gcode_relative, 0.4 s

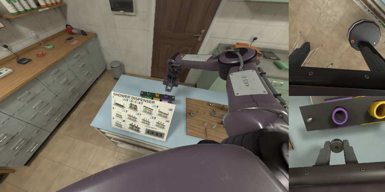R 573 -371 153, 1 0 -100, 52 85 0, 25. L 325 485 457, 0 0 -100, 0 -100 0, 110. Base. Head -17 52. Camera 127 -22 752, 59 -18 -79, -30 -95 0

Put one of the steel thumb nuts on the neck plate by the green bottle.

T1 G91 G1 X14.2 Y54.1 Z20.9 A-0.1 B0.0 C36.6 S0.0
T2 G91 G1 X0.1 Y0.3 Z-0.1
